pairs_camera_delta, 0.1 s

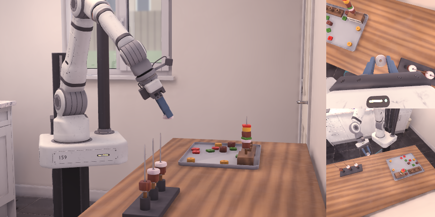R 15 15 1528, 49 85 20, 19 13 -97, 34. Base. Camera 432, 0 -99 -12

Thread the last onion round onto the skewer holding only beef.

position x=-17 y=-1 z=-55 rotation rx=+0.1 ry=+4.5 rz=+0.6 grip=-2 | base forward=+0 left=+0 turn_left=+0.0
